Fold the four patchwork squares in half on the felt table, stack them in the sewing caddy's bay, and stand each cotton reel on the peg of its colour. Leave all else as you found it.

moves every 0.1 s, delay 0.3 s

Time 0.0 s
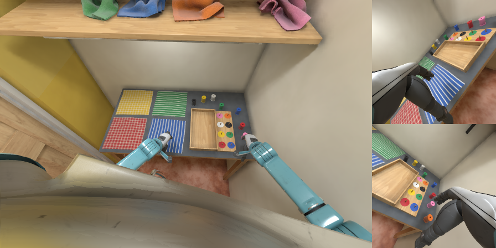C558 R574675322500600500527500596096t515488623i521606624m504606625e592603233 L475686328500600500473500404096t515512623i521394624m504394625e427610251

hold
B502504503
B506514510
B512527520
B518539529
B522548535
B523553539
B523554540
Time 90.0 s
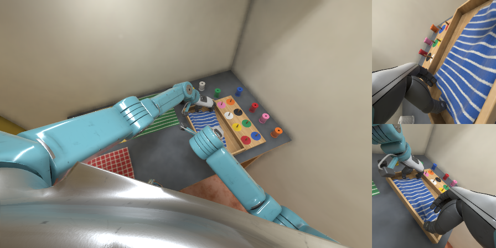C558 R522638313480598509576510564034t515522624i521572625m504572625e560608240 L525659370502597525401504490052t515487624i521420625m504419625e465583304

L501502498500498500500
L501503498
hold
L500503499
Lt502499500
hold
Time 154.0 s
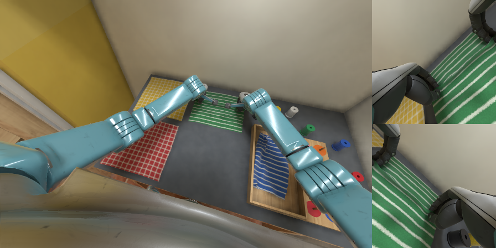C558 R564643358501600504527496596000t517544620i521558623m504558622e581590264 L520643371501600503473503404007t516461622i520440624m504438624e457591298

Rt499494502i500502501
Rt499487503i500507501m500505501
L500500500t500499500
hold
Rm500502500
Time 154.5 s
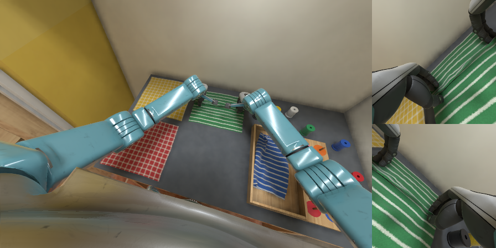C558 R564643358501600504527496596007t515538623i521559624m504561625e581590264 L520643371501600503473503404023t515473625i522434626m504435625e457591298

Rt500497500
Rt500499500m500499500 Lt500501500m500499501
R500501500499500500500i500498500m500498500 Li500499500
Rt501498500i500501500m500501500 L500501500499500500500m500499500
R500501500499500501500 Lt500503500i500497500m500497500
hold
Rt500497501 Lt500504500m500498500
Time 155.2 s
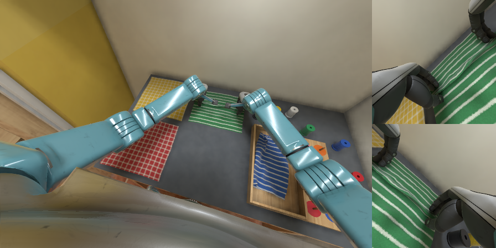C558 R564643358501600503527496596020t515530624i521565625m504564625e581590264 L520643371501600503473503404023t515472625i522434626m504434626e457591298

Rt500495501i500502500m500502500 Lt500502500i499500500
Rt500494501i500502500 Lt500505500i500498500m500498500
Lt500505500i500498500
Rt500494500 Lt500505500
Ri500501500m500501500
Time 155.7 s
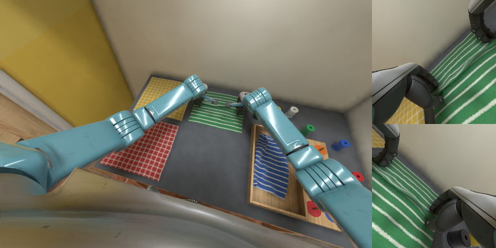C558 R564643358500600502527498596023t515528624i521566625m504566625e581590264 L520643371501600502473503404028t515475624i521431626m504431625e457591298

Rt501493500i500503500m500503500 Lt500505500i500498500m500498500
hold
hold
Rt500495500i500502500m500502500 Lt501503500i500498500m500499500
Rt500495500i500502500m500502500 Lt501504500i500498500m500498500
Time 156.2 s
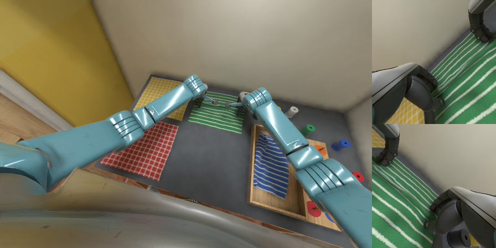C558 R564643358500600502527498596032t515523624i521569625m504569625e581590264 L520643371501600502473502404036t515480624i521429626m504428626e457591298

Rt500495501i500502500m500502500 Lt501503501
Rt500494501i500504500m500504500 Lt500505501i500497500m500496500
Rt500494501m500503500 Lt500504500
Rt500495500
Rt500495500m500501500
Rt500494500i500502500m500503500 Lt500503500i500498500m500498500
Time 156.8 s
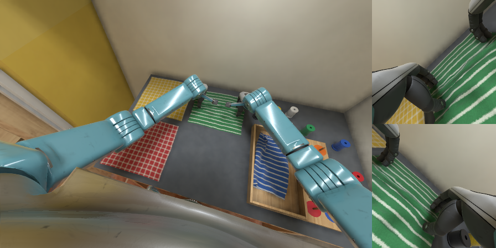C558 R564643358500600502527498596040t515518624i521573625m504573625e581590264 L520643371501600502473503404043t515483625i521426626m504425626e457591298

Rm500502500 Lt500502500m500499500
Rt500493500i500504500m500504500 Lt500504500i500496500m500497500
hold
hold
Ri500502500m500502500 Lt500503500
Rt500496499i500503500m500503500 Lt500504500i500498499m500498499
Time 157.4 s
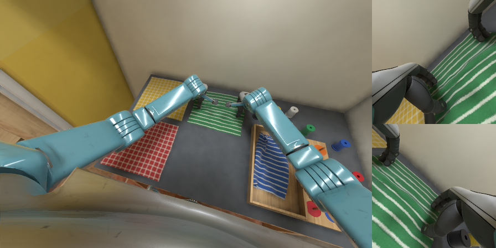C558 R564643358500600502527498596051t515512625i521578625m504578625e581590264 L520643371501600502473502404051t515487624i521421626m504421626e457591298

hold
Li500498500m500498500
Rt500499500
Lt501500500
Rt500501501
R500498500t500502501 L500498500
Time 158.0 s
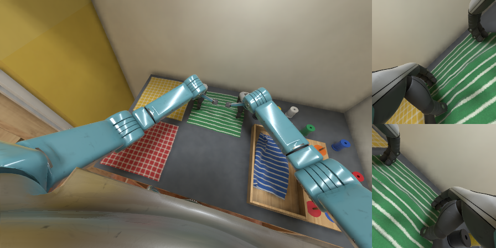C558 R564643358500600502527498596059t515508624i521582625m504582625e581590264 L520643371501600502473502404059t515491624i522417626m504418626e457591298

R500494500 L500494500t500499501
R500491500t500502500 L500491500t500498501
R500489500t500502500 L500489500t500498500
R500492500 L500492500
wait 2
R499498498m500499500 L499499498t499499500i500501500m500501500
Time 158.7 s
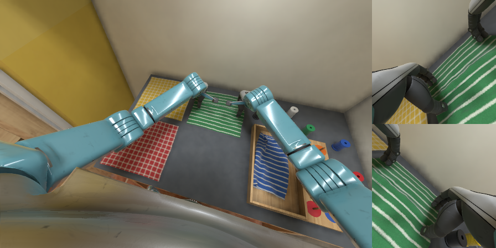C558 R564640358500600502527498596057t515510625i521582625m504582625e582589264 L520640371501600502473503404057t516490625i522417626m504418626e457590298

R498497494t500503500i500498500 L499497495t500496500i499503500m500502500
R498498492t500508499i500495500m500497499 L498498493t500484499i499510499m500506499
R498500492t500501500i500499500m500499500 L498499493t500496500i500504500m500504500
R498502493500500499500t500499500 L498502494t500493499i500505499m500504499
R498503494t500497500 L499504495t500505500i500498500m500501500
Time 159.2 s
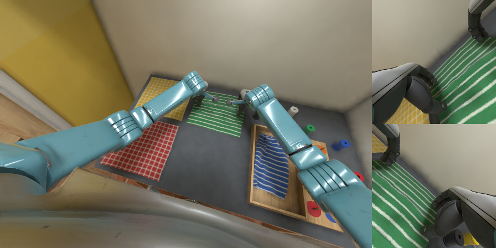C558 R564639357500600503527497596055t515511625i521582625m504582625e582590263 L519639370501600502473503404055t515488624i521418626m504418626e456591298

R499506496t500499500 L499506497
R500509498 L500508499501500500500m500499501
R500509500 L500509500
R500508500 L500508500
R500506500 L500506500
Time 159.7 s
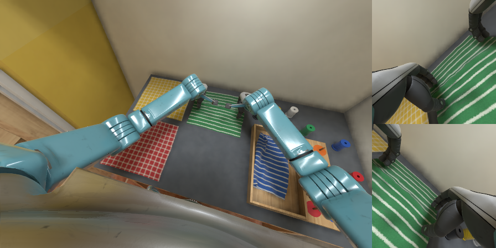C558 R563640354501600503527497596053t515513624i521581625m504581625e583592261 L519640367501600502473503404044t515482624i521423625m504423625e454593297

R500505500t500502500i500497500m500497500 L500504500t500498500i500502500m500502499
R499502499t500506500i500496500m500498500 L500502499t500495500
R499502498t500502500i500498500m500498500 L500501498t500498500m500503499
R500502497t501505500i500498500m500498500 L499501498t500496500i500502500m500501500
R500502497t502515498i500491499m500494499 L499501498t501486498i500509499m500505499
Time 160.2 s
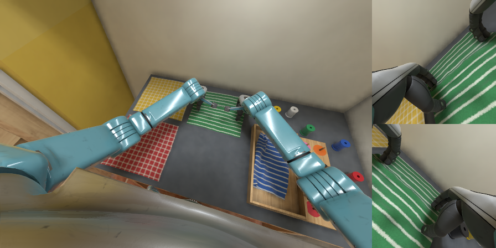C558 R563643354501600503527497596052t515513624i521580625m504580625e582592260 L518643367501600503473503404046t515484624i521423625m504422626e454593296

R499502497t501504500i500495500m500495500 L499501498t502476494i500516497m500508498
R499502497t500504500m500498500 L499501498t502472492i500518496m500510498
R500501497t501514497i499491499m500494499 L500500498t503472489i500519494m500512497
R500501497t503528492i499482495m500489497 L500500498t501485495i500511497m500509499
R499501497t503534487i499477493m500486496 L499500498t500497500i500505499m500505500
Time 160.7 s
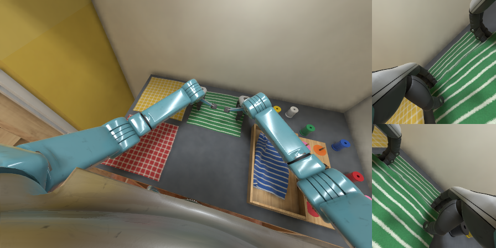C558 R563643352501600503527497596036t515522624i521572625m504574625e583593259 L518644366501600503473503404025t516470622i521432624m504428624e454594295

R499500497t503526490i500482494m501488497 L499500498t499501502i499504500
R499500497t501514494i500488496m501491498 L499500498t499503502i499503500m500500501
R499500497i500487496 L499500497t499504502m500500501
R499500497i499486495m500496500 L499501497t500504502i500501500
R499500498t501508497i499489497m500498501 L499501498t500505502i500499501m500500501
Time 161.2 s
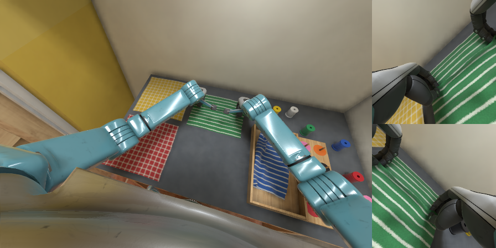C558 R562644351501600503527497596000t517545618i521558622m504561622e583594258 L518644365501600503473503404000t517455619i521441623m504440622e453595294

Rt500503500i499492498m499500502 L500500499t500505502i500498501
R500500499t500499502i499494499 Lt499505502i500497501m500499501
Rt500497503i499496500m500502502 Lt499508502i501495501m500497501
Rt500495503i500497500 Lt499507502
Rt500496502i500498500m500501501 Lt499507502i500497501
